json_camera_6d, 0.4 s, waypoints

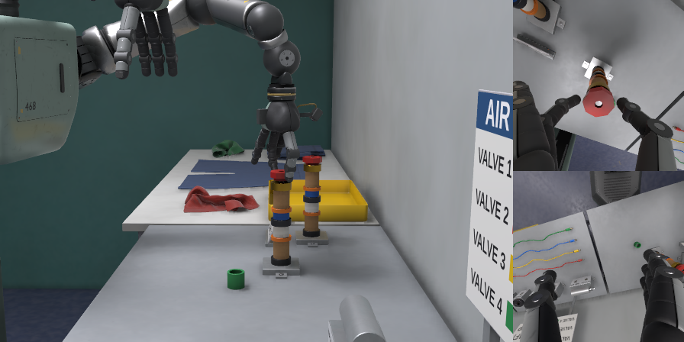R -175 -159 938, 0 98 18, 21 -17 96, 126, tips 0 -75 145, 23 74 147, 0 74 147, -23 74 147. L 53 -1 1294, 1 99 17, 36 16 -92, 54, tips 0 37 145, 23 -100 131, 0 -35 146, -23 -100 131. Base. Camera 445, 0 -98 -18
{"right": {"position": [-0.175, -0.159, 0.938], "rotation": [-0.979, -0.036, 0.202, 0.205, -0.174, 0.963], "gripper": 0.126, "thumb": [0.000, -0.075, 0.145], "index": [0.023, 0.074, 0.147], "middle": [0.000, 0.074, 0.147], "ring": [-0.023, 0.074, 0.147]}, "left": {"position": [0.053, -0.001, 1.294], "rotation": [0.931, -0.069, 0.357, 0.364, 0.156, -0.918], "gripper": 0.054, "thumb": [0.000, 0.037, 0.145], "index": [0.023, -0.100, 0.131], "middle": [0.000, -0.035, 0.146], "ring": [-0.023, -0.100, 0.131]}, "base": [0.000, 0.000, 0.000]}

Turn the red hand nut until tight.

{"right": {"position": [-0.175, -0.159, 0.939], "rotation": [-0.979, -0.035, 0.202, 0.205, -0.173, 0.963], "gripper": 0.126, "thumb": [0.000, -0.075, 0.145], "index": [0.023, 0.074, 0.147], "middle": [0.000, 0.074, 0.147], "ring": [-0.023, 0.074, 0.147]}, "left": {"position": [0.053, -0.002, 1.293], "rotation": [0.360, -0.168, 0.918, 0.933, 0.057, -0.356], "gripper": 0.054, "thumb": [0.000, 0.037, 0.145], "index": [0.023, -0.104, 0.128], "middle": [0.000, -0.035, 0.146], "ring": [-0.023, -0.102, 0.130]}, "base": [0.000, 0.000, 0.000]}
